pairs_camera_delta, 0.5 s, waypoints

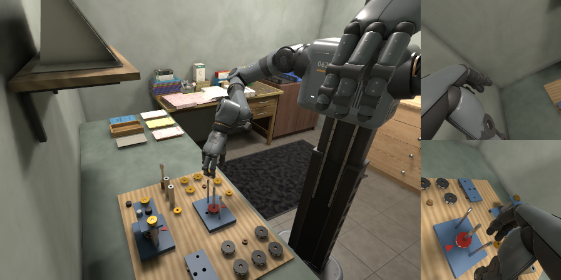R 22 106 847, 0 87 49, -53 42 -74, 57, tips 16 10 124, 27 84 125, 6 84 125, -13 40 67. L 190 -62 303, -1 87 49, 76 -31 58, 96, tips 17 13 122, 29 -106 123, 6 -107 125, -18 -107 121. Base. Camera 674, 1 -88 -48

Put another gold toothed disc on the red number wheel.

R: position x=+9 y=+11 z=+139 rotation rx=-1.8 ry=+16.8 rz=+10.5 grip=-1 thumb thumb_x=+0 thumb_y=+0 thumb_z=+0 index index_x=+0 index_y=+0 index_z=+0 middle middle_x=+0 middle_y=+0 middle_z=+0 ring ring_x=+0 ring_y=+0 ring_z=+0 | L: position x=+0 y=-1 z=+0 rotation rx=-0.1 ry=+0.0 rz=+0.0 | base forward=+0 left=+0 turn_left=+0.0
